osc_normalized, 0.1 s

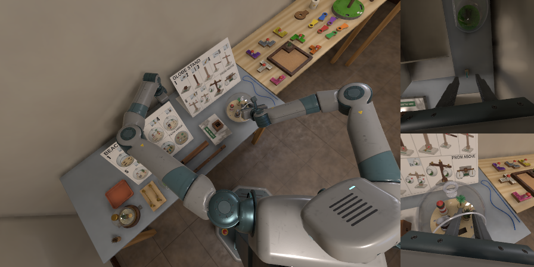R 663 134 882, 67 22 -71, 31 -95 0, 30. L 625 621 893, 0 0 -100, 68 73 0, 50. Base. Camera 75 258 1898, 36 12 -93, 10 -99 -9

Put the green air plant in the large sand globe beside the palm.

[0.005, -0.002, -0.008, -0.002, 0.002, -0.014, 0.68, 0.000, 0.000, 0.000, 0.000, 0.000, 0.000, 0.21, 0.000, 0.000, 0.000]
